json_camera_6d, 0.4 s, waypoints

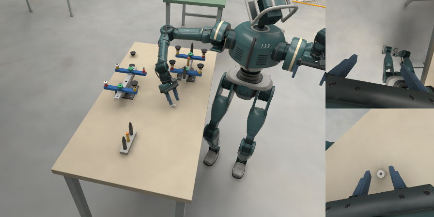R 67 -47 1570, 34 88 32, -71 46 -52, 46. L 674 -139 1236, -1 74 67, -87 -33 36, 110. Base. Camera 1065, 1 -74 -67
{"right": {"position": [0.067, -0.047, 1.570], "rotation": [0.611, 0.047, -0.790, -0.714, 0.464, -0.525], "gripper": 0.046}, "left": {"position": [0.674, -0.139, 1.236], "rotation": [-0.486, 0.584, -0.651, -0.874, -0.329, 0.357], "gripper": 0.110}, "base": [0.000, 0.000, 0.000]}

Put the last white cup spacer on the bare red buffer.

{"right": {"position": [0.065, -0.026, 1.593], "rotation": [0.611, 0.046, -0.790, -0.714, 0.463, -0.525], "gripper": 0.046}, "left": {"position": [0.674, -0.139, 1.236], "rotation": [-0.486, 0.584, -0.651, -0.874, -0.329, 0.357], "gripper": 0.110}, "base": [0.000, 0.000, 0.000]}
